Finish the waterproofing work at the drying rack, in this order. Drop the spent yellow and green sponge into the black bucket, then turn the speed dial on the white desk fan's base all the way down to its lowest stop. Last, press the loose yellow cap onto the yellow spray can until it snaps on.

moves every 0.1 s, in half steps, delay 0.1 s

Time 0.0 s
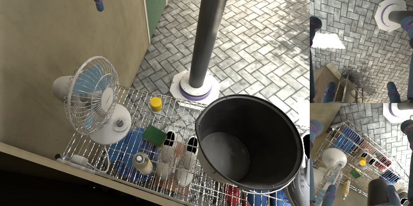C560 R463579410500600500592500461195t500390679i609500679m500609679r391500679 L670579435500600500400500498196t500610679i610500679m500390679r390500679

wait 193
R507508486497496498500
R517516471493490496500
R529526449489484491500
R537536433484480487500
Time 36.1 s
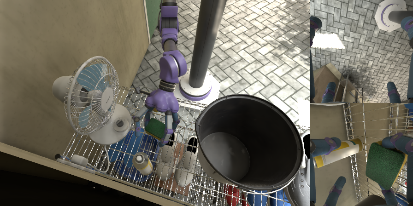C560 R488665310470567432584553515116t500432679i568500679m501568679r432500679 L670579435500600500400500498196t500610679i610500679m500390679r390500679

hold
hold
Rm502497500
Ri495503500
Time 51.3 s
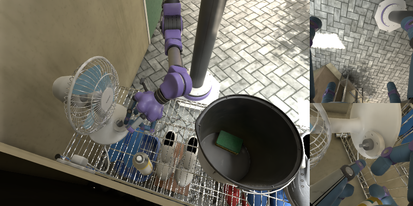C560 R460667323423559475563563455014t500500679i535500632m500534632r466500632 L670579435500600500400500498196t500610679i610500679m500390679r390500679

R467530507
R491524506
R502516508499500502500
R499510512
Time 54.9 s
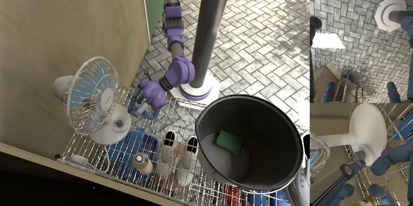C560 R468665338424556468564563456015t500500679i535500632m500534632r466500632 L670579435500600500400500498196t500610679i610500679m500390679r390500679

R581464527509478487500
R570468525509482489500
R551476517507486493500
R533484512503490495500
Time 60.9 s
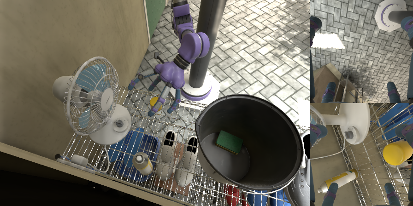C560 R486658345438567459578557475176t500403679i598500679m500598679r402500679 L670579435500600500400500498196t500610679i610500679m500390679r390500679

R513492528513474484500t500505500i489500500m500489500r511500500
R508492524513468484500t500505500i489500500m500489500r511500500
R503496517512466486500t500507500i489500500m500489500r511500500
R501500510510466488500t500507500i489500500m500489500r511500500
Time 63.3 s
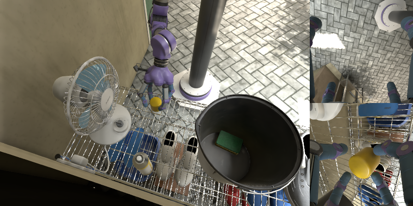C560 R489679352483585450586538534078t500449679i547500679m500547678r452500679 L670579435500600500400500498196t500610679i610500679m500390679r390500679

R502508501t500505500
R500502500t500504499i494500498m500494498r506500498
Rt500511497i484500495m500485495r516500495
Rt500515495i477500492m500478492r523500492
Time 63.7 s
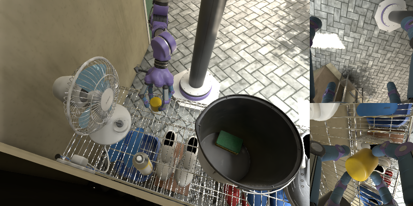C560 R489681352483585450586538534067t500455678i542500678m500542678r458500678 L670579435500600500400500498196t500610679i610500679m500390679r390500679

Rt500517494i475500490m500476490r525500490
Rt500514494i476501489m501478490
hold
hold
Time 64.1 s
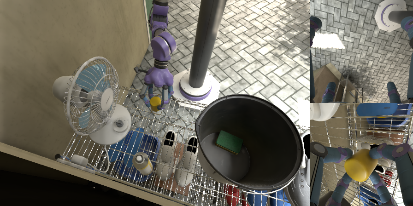C560 R489681352483585450586538534054t500462676i537499676m500535676r465500676 L670579435500600500400500498196t500610679i610500679m500390679r390500679

R501486498
R502468494
R504446479
R507432464
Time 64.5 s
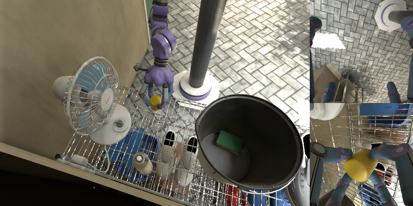C560 R489675351483585450586538534054t500462676i537499676m500535676r465500676 L670579435500600500400500498196t500610679i610500679m500390679r390500679

R512430438502498501500
R515438419502496501500
R518442407502496501500
R517444406501496503500t500512495i477503489
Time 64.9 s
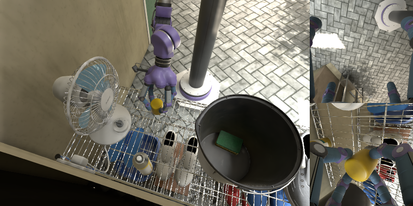C560 R492661335484585450585537536054t500462676i537499676m500535676r465500676 L670579435500600500400500498196t500610679i610500679m500390679r390500679

R510440408501494503500
R500438409501494503500
R490436410499496502500
R485436411500494500500
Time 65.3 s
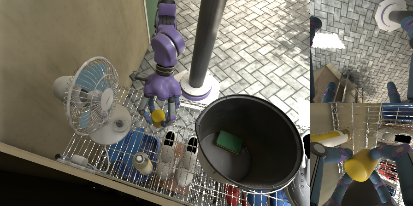C560 R493649315484586451583538540054t500462676i536499676m500535676r465500676 L670579435500600500400500498196t500610679i610500679m500390679r390500679

R479434412500494500500
R475432414500494500500
R476428420498494499500
R475426426498494499500
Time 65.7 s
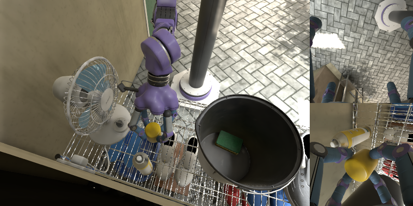C560 R489636299487587452582537544054t500462676i536499676m500535676r465500676 L670579435500600500400500498196t500610679i610500679m500390679r390500679

R474440435498494499500
R473454444498494499500
R472472452498494499500
R466492461496496499500
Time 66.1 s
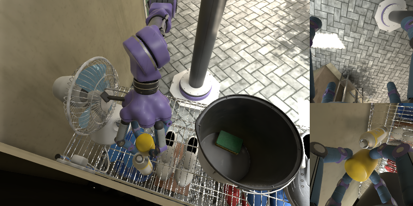C560 R484624286490587452580536548054t500462676i536499676m500535676r465500676 L670579435500600500400500498196t500610679i610500679m500390679r390500679

R465514470496496499500
R473526480
R482524491
hold
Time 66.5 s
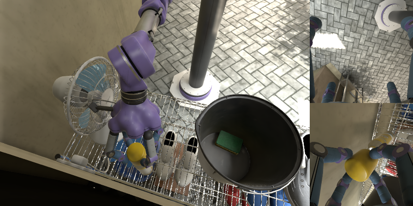C560 R479627281492587451579536550054t500462676i536499676m500535676r465500676 L670579435500600500400500498196t500610679i610500679m500390679r390500679

hold
R498502499
hold
hold
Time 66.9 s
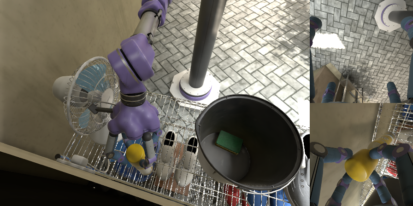C560 R478628281492586450579536549054t500462676i536499676m500535676r465500676 L670579435500600500400500498196t500610679i610500679m500390679r390500679

R499512502499500497500
R498524503
R496538502
R500542500
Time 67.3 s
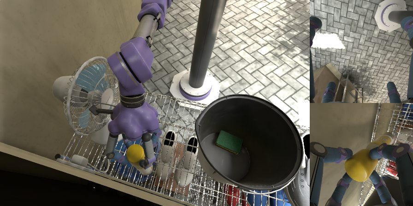C560 R477632281493586450580535549054t500462676i537499676m500536676r465500676 L670579435500600500400500498196t500610679i610500679m500390679r390500679

R500538500
R501532498
R500524500
R502516501t500511495i476504489
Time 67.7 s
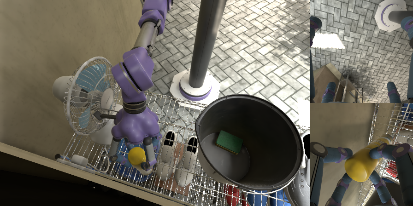C560 R477639281493586450580535549054t500462676i537499677m499536676r464500676 L670579435500600500400500498196t500610679i610500679m500390679r390500679

R500514500
R500518500
R500524500
R500530500
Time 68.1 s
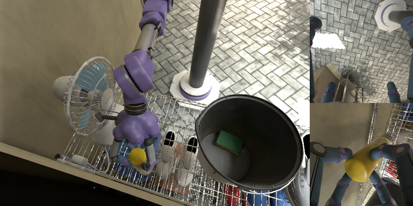C560 R477641281493586449580536549055t500461676i537499676m498536676r463500677 L670579435500600500400500498196t500610679i610500679m500390679r390500679

R500534500
R500538500t500514495i478501491r524501489
hold
hold
